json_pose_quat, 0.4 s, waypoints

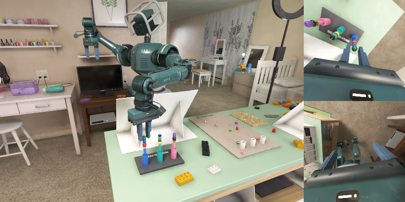R 377 -177 404, 0 0 -100, 0 -100 0, 110. L 564 477 152, 0 0 -100, 97 -25 0, 24. Base. Camera 959 866 504, -70 -62 -35, -66 75 -1
{"right": {"position": [0.377, -0.177, 0.404], "rotation": [0.000, -1.000, 0.000, 0.000], "gripper": 0.110}, "left": {"position": [0.564, 0.477, 0.152], "rotation": [0.000, 0.789, 0.614, -0.003], "gripper": 0.024}, "base": [0.000, 0.000, 0.000]}

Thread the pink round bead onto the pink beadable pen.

{"left": {"position": [0.564, 0.478, 0.170]}}
